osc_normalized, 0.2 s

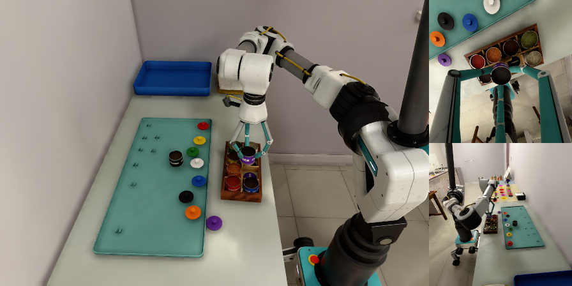R 392 -167 126, -1 -1 -100, -83 -56 1, 42, tips 0 -26 198, 24 15 199, -23 14 199. Base. Camera 482 488 753, 2 -74 -67, -100 -3 0

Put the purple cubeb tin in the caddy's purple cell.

[-0.020, 0.010, -0.031, 0.000, 0.000, 0.000, 0.69, 0.000, 0.000, 0.000, 0.000, 0.000, 0.000, 0.000, 0.000, 0.000, 0.000, 0.000, 0.000]
